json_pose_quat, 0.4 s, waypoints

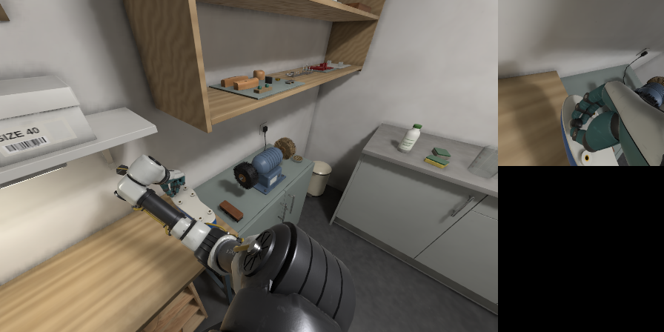R 507 -436 1025, 1 1 -100, 29 -96 -1, 10, tips 15 33 124, 24 57 124, 6 58 125, -10 41 58, -21 40 52. Base. Camera 28 -84 1535, 31 -74 -60, -92 -39 1
{"arm": {"position": [0.507, -0.436, 1.025], "rotation": [0.004, -0.989, -0.148, -0.006], "gripper": 0.010, "thumb": [0.015, 0.033, 0.124], "index": [0.024, 0.057, 0.124], "middle": [0.006, 0.058, 0.125], "ring": [-0.010, 0.041, 0.058], "little": [-0.021, 0.040, 0.052]}, "base": [0.000, 0.000, 0.000]}

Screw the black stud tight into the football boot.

{"arm": {"rotation": [-0.002, -1.000, 0.004, -0.001], "gripper": 0.000, "thumb": [0.017, 0.046, 0.120], "index": [0.023, 0.054, 0.124], "middle": [0.006, 0.051, 0.122], "ring": [-0.010, 0.041, 0.057]}}
